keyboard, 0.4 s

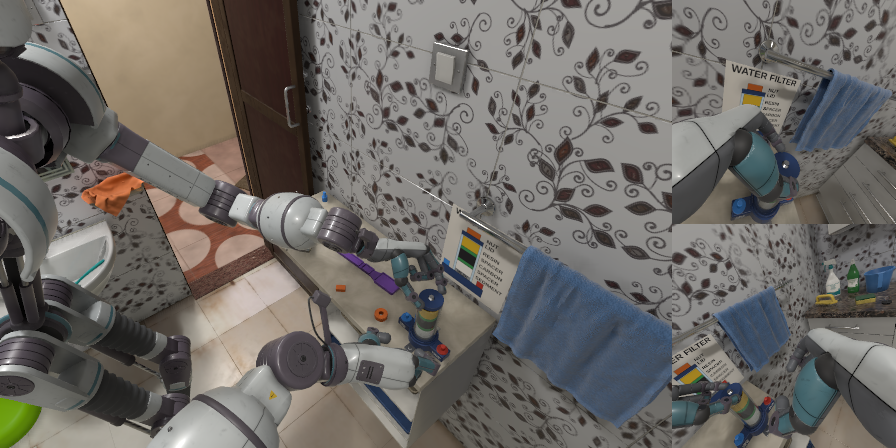R 107 648 385, 40 64 66, 86 -1 -51, 29, tips 24 24 134, 24 92 136, 8 54 93. L 190 684 536, 44 63 -63, -82 0 -57, 31, tips 23 -22 154, 22 -91 155, 9 -55 79. Base. Camera 1616, -2 66 75, 100 3 0

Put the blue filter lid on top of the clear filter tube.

L> f6 z3 thumb -1 10 1 index -1 -11 1
